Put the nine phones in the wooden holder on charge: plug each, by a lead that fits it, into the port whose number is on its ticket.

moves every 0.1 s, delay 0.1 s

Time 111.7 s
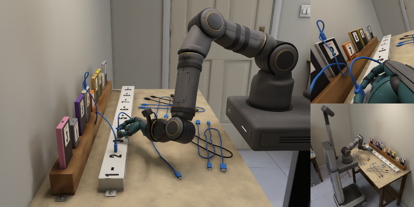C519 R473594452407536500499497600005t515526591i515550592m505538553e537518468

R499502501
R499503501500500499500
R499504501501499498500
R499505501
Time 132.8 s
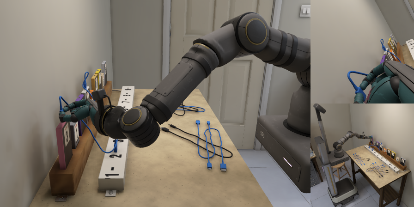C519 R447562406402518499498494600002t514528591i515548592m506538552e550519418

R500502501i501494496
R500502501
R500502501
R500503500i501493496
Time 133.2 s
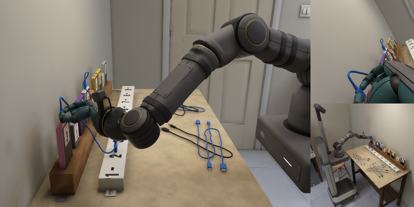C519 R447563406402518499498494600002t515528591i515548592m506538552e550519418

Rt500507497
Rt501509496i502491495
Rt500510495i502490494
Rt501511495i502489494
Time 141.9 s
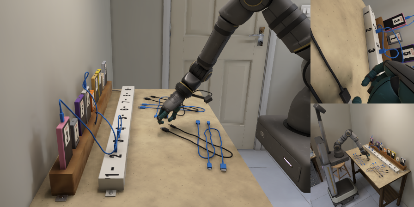C519 R510600484473593524428497431013t514521591i515557591m506536562e568494455

R498522500
R499519500
R499514500
R499509499
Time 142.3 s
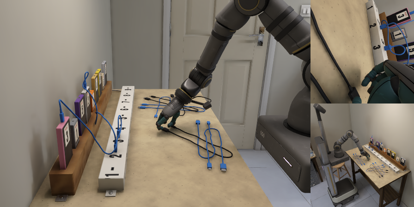C519 R509606484474593526425498433013t514521591i515557591m506536562e566497456

R498505498
R498504498
hold
hold
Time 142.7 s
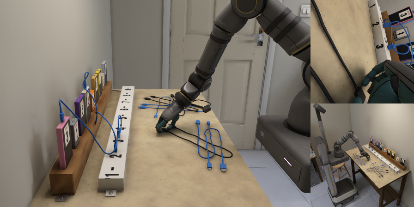C519 R509608484474593526425498434013t514521590i515557591m506536562e564499457

hold
Ri499501501
Rt501503501i500497501
Rt501505501i500496501
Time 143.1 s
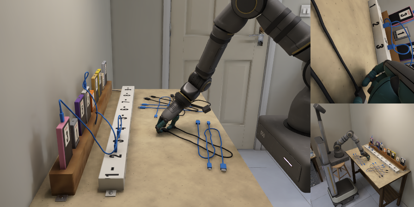C519 R509608483474593526425498434012t514521590i514557591m506536562e564499457

Ri500496500
Ri501495500
Ri501495500
hold
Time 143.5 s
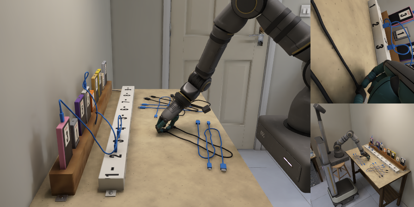C519 R508608483474593526425497434006t514526590i515552591m506536562e564499456

Rt501499500i500499500
Rt501502498i500497498m500500499
Rt501505497i501495497m500500497
Rt501506498
Rt501506498i501494498m500500497
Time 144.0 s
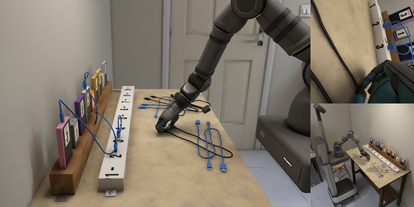C519 R508608483474593526425497434005t514526589i515551590m506536560e564499457

Rm500500497
Ri501493498
Rt501506498m500500497
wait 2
R500490499499501500500t501508497i501492497m500501498
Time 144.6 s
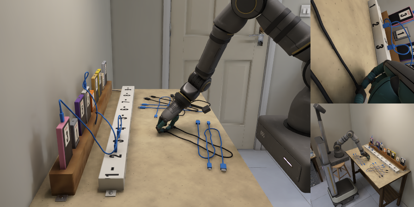C519 R508608483474593526425497434005t514526590i515551591m506536555e564499457

R499479497498504501500t502509496i502491496
R497468489493513505500t501508497i501492496
R495465480487522508500t501505498i501495498m500501499
R493471470481528509500t500504499i500496499
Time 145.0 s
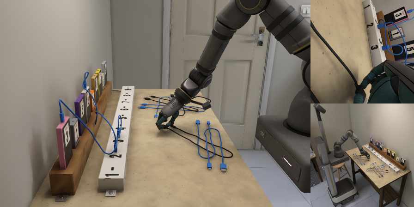C519 R508603482474593525422494438005t515526590i515550591m506537554e567495455

R491479464478529509500t501505498i501495498
R490487461475529508500t500506498i501494497
R490491460473528508500t501507497i502493496
R491494461472527508500t501508497i502492496
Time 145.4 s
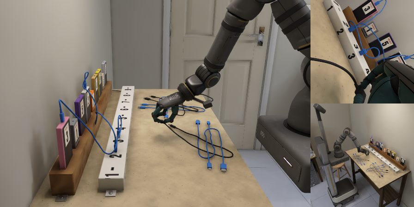C519 R505594469470595509407473475006t514526590i515550591m506538553e573489449

R491495462472526509500t501510496i501491495
R492495464472525510500i501491495
R492496465472525510500t502512495i502489494
R493496466472525511500
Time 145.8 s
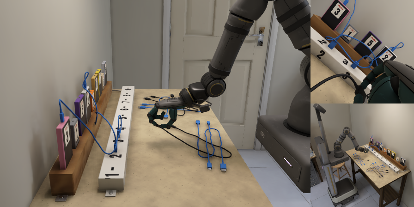C519 R502592455460591488409462514005t514526590i515550591m506538553e572489446

R493497466472525512500
R493497466472525512500
R493498466473525513500
R493497466474526513500
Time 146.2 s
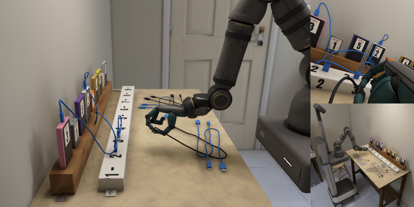C519 R499591444445580475421461547005t515526590i517550592m506538553e569490444

R494498465474526513500
R494498465474527514500
R493498464475527514500
R493498463476527514500
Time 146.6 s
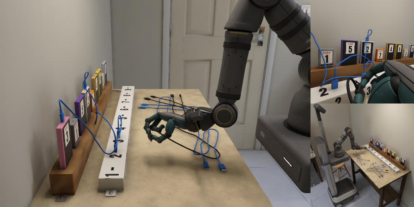C519 R497589432427562472445470578005t515526590i517550592m506538553e563495439

R492498463477528515500
R488504466478528515500
R485509471479527514500t501508497i499492497
R488510481486520510500t501507497i499493497
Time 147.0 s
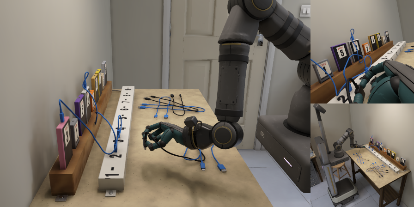C519 R492589419409539486481491598005t515526590i517550591m506538553e554507430

Rt501505498i500495498
R498502498497504502500t501506498i501494497
hold
hold
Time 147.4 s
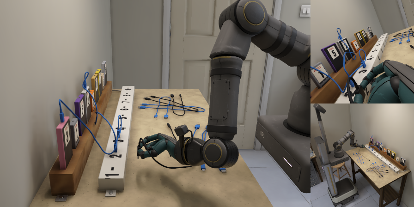C519 R490591416405532496495500600005t514526591i516550592m506538553e552511428

hold
hold
hold
hold
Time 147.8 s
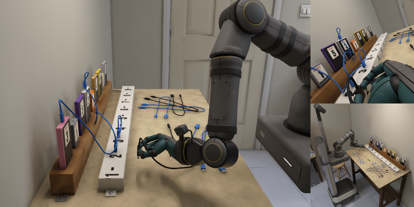C519 R490591416405532495495500600005t514526591i515550592m506538553e552511428

hold
hold
hold
hold
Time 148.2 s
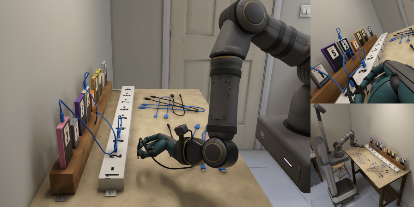C519 R490591416405532495495500600005t514526591i515550592m506538553e552511428

hold
hold
hold
hold
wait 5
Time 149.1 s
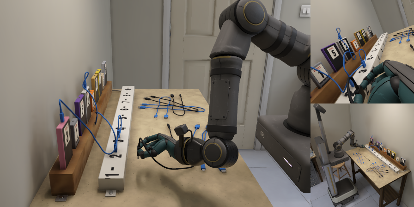C519 R490591416405532495495500600005t514526591i515550592m506538553e552511428

hold
R491500495500501499500t501507497i501493497
R482500489499502497500t501511495i501490495
R475500485499503496500i502489494
R473500485498503495500t501512494
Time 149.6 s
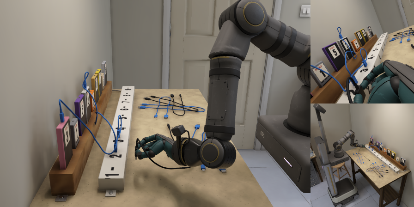C519 R488591414406533496496500600005t514526591i515550592m506538553e551512427

R473500485498503495500
R473501485498502496500
R478503489499501497500
R483505494t502513494i502488493
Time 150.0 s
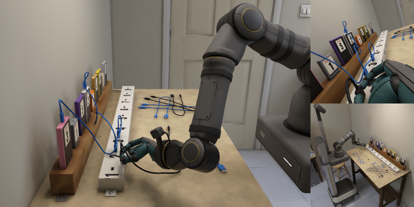C519 R479591409408538499500502600005t514526591i516550592m506538553e550515425

R491504499t502512494
Rt502512495i502489494
R499501501
hold
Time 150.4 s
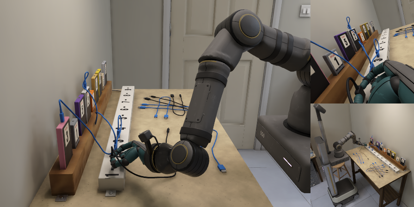C519 R474593407408540499500503600005t514526591i516550592m506538553e549518424

hold
hold
R500499500496504499500
R501499500493507498500
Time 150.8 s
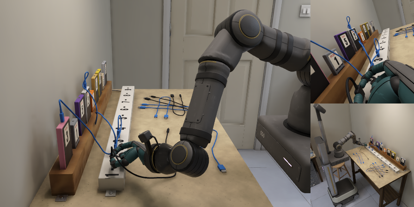C519 R474593407408540499500503600005t514527591i518550592m506538553e549518424

R501500500493507498500
hold
hold
hold
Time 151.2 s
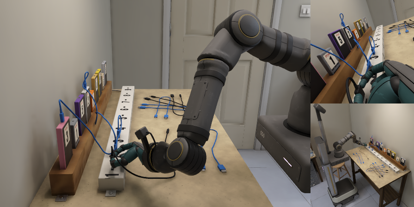C519 R475593407409542503507509599005t514527591i518550592m506538553e549518424

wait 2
R499500501
R499501501
R500503501
R500504501
R500504501
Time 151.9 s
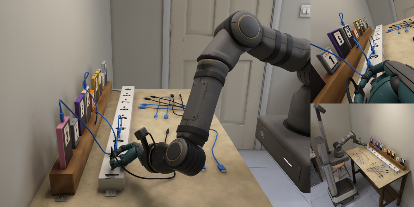C519 R474594407409542503507510599005t514527591i518550592m506538553e548519424

hold
R499502501
R499502501501499500500t502513494i500488493
Rt502515492i500486491
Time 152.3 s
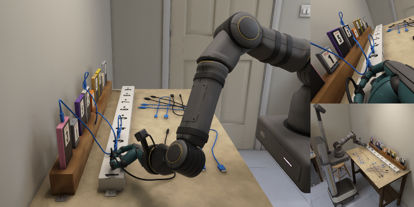C519 R474594407409541502507509599005t515526591i519550592m506538553e548519424

Rt502517491i499484490
R500501501t502519489i498483488
Rt503521487i502480486
Rt504523485i504478483
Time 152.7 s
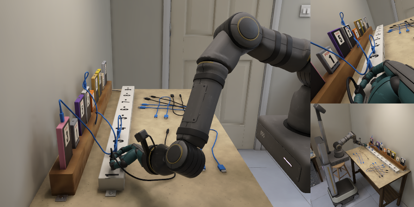C519 R474594408409541502506509599005t514527591i516550592m506538553e548520424

hold
R500502499501499500500
R501502498504497502500
R501502498505497502500
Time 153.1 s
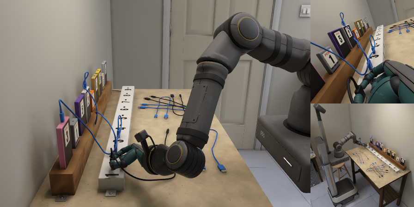C519 R474594408409541502506508600005t514527591i515550592m506538553e548520424

R501503498505497502500
R500505499
R500506499503499500500
R499506499
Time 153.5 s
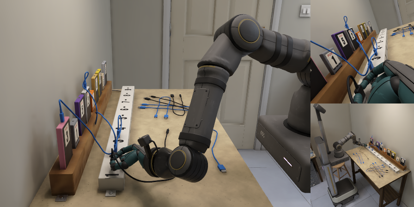C519 R474595408408538502503502600005t515527591i515550592m506538553e548521423

R499507499502500499500
R499508499
hold
R499508499
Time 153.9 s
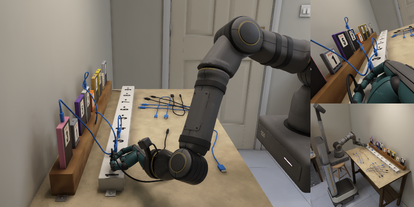C519 R474595408408538503503500600005t517527591i515550592m506538553e548522422

R499509498
R499509498
R499510498
Re497509501
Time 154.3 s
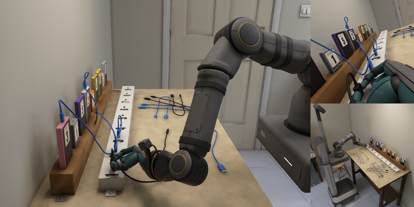C519 R475596408408538503503500600004t519527590i515551593m506538553e548522422

R499510498
R499509498
R499508498
hold
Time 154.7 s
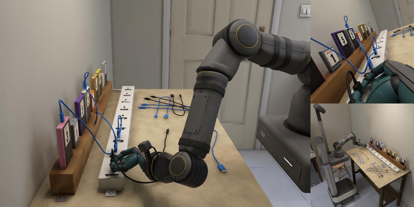C519 R474597408408538503503500600004t520527590i515550592m506538553e547523422

hold
R499502498495499499500
R499498498492499499500
R499497498495500500500
R499497497502500500500
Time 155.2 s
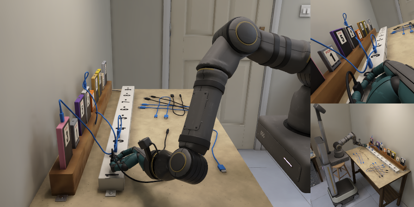C519 R474597408408539500502505600005t519527591i515550593m506538553e547522424

R500498496507500501500
R500498496509500501500
R500500497507498501500
R500500498503497500500
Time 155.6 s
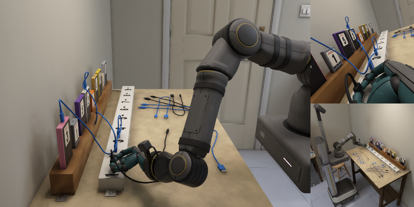C519 R474596407408538503503498600005t517527591i515551593m506538553e548523422

R500501499500496500500
R500501499499496500500
R500502499499496500500
hold
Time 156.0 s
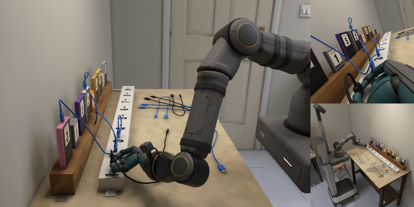C519 R474596407408538500499496600005t517527591i515551593m506538553e548522422

R499503499
R499503499500499500500
R499504499501500500500
hold
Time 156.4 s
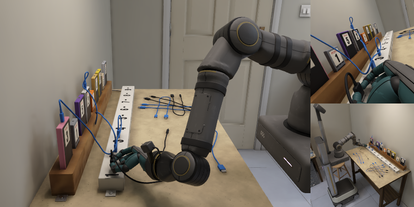C519 R474596407407538499497496600005t517527591i515551593m506538553e548522422

R500504498502502499500
R500505498502502499500
R499505498503503500500
R499505498503504500500
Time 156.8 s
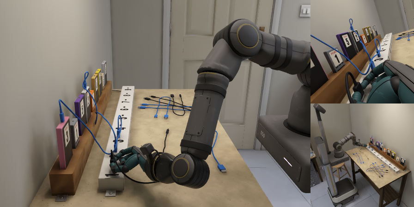C519 R474596407407538502499493600004t518527591i515550593m506538553e547523421

R499506497504504500500
R500506497503504499500
R500506497503504499500
R499507498502504499500
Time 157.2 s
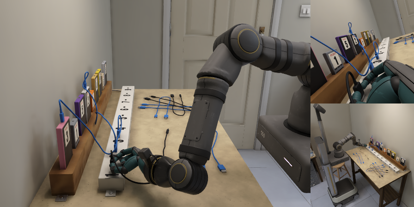C519 R474596407407537507504489599004t518527591i515551593m506538553e547525420

R499507498502503499500
R499508498501503499500
hold
R499508498
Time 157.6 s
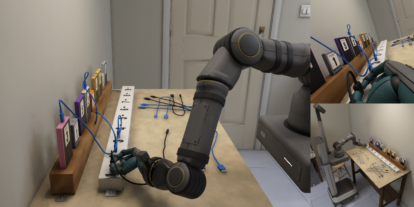C519 R474597407408537512508487599004t519528590i515551593m506538553e547528418

hold
R499508499499498499500
R499508499498497499500
R499507499498497500500
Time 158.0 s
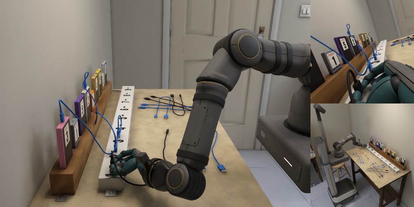C519 R474597407408537511507487599004t519527590i515551593m506538553e547528418

R499507499497496500500
R499507499497496499500
hold
hold
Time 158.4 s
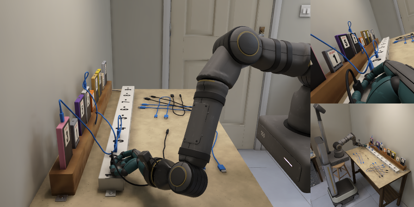C519 R474598407407537507503490599004t519527590i515551593m506538553e547527419

hold
hold
R499502498497499500500t500521487i505479485m500500501
R499498498494499500500t498511495i503489492m500500502
R499496498492500500500t496499500i500502498m500499505
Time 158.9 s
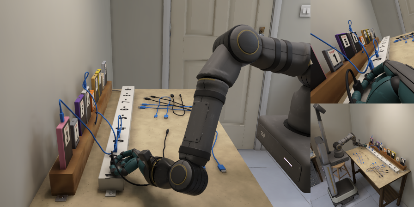C519 R474598407408538505502492600004t518527591i516551593m505538553e547525420

R501494499492500500500t496493501i499507499m500499508
R510492501t497492501i497508499m500499508
R521491504t498494500i497506500m500500506
R528491507501498498500t499498499i499502500m500500502
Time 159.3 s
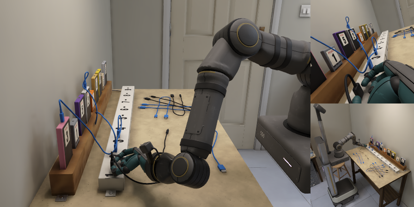C519 R476596407408539502502499600013t514521592i515558591m505536561e548523422

R531492512503496495500t500500499i500499500
R531492521509491487500
R529492529514487480500
R524493537518483475500
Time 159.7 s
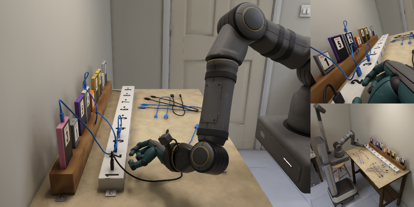C519 R487593412413549498492491599014t514521591i514558591m505536562e552511427

R520495542519481474500
R517496545520480473500
R515497547520479473500
R514497549520479474500
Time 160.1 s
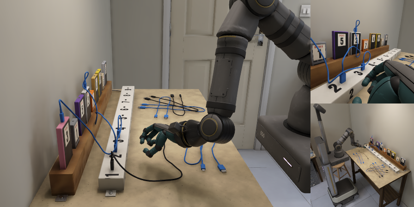C519 R493593425430571494469476592013t514521591i514558591m505536562e558501433

R514498550520478474500
R515498551520478475500
R516498552521477476500
R516498553521477476500
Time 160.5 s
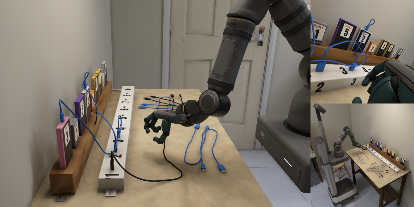C519 R499593444458591500436470570013t514521591i514558591m505536562e570489441

R516499553521477477500
R516499554521477476500
R516500554521477476500
R517500556521477476500
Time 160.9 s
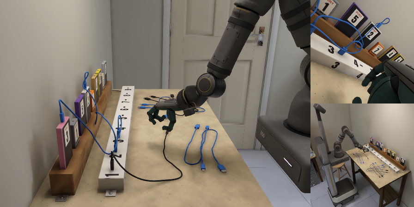C519 R505593462481597516413476542013t514521591i514558591m505536562e577485444

R517504554520478476500
R514515544516482478500
R509525531512486483500e483512512
R504522517507492489500e484512510
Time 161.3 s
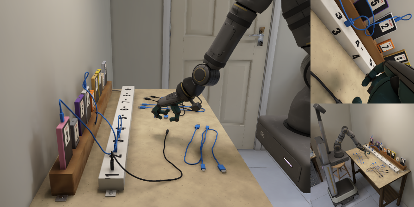C519 R510595477499595532402492520013t514521591i514558591m505536562e577485446

R502513508
hold
hold
hold
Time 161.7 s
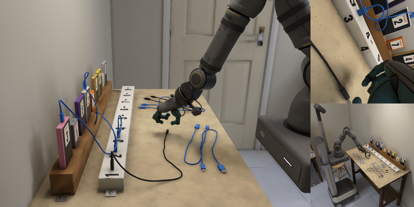C519 R511600480503593536401498515013t514521591i514558591m505536562e574488448

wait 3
R499500499
hold
hold
R500500500
hold
hold
R500509502500501500500t500502500
R500517503500503500500t501506498i501495498m500500499
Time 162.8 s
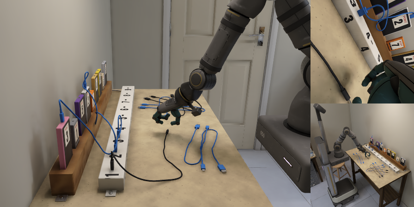C519 R511600480503593536401498515013t514521591i514558591m505536562e573488448

R500522503t500502500i500498500m499500500
R500521501t500503499i500496499
R500516500t501510496i502491496m500500498
R500511500t500499500i500499500m501500500
